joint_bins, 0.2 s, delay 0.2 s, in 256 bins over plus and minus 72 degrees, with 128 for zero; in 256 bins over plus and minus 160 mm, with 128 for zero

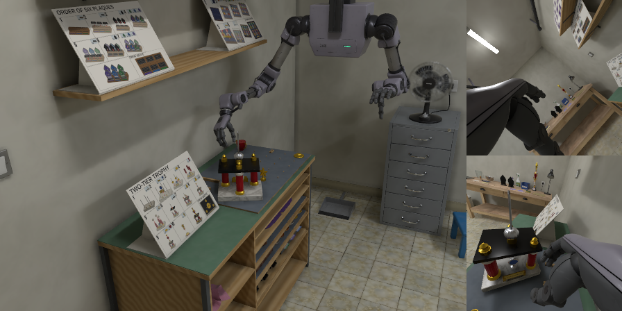R joints 3 28 88 42 -52 15, 515 -398 214, 7 38 -92, 98 -22 -1, 51, tips 15 14 124, 23 80 125, 5 80 126, -11 40 66, -27 38 59. L joints -30 12 136 0 -20 0, 420 286 427, 76 4 -65, -65 20 -73, 96, tips 15 12 123, 26 -105 124, 5 -106 125, -16 -106 122, -40 -102 103. Torso joints 681. Base. Camera 2275 594 975, -81 -45 -38, -47 88 -4

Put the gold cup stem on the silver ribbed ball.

127 129 126 131 130 126 136 128 128 128 128 128 128 128 128 128 128 128 128 128 128 128 128 128 128 128 128 128 255 128 128 128 128 128 128 128 128 128 128 128 128 128 128 128 128 128 128 128
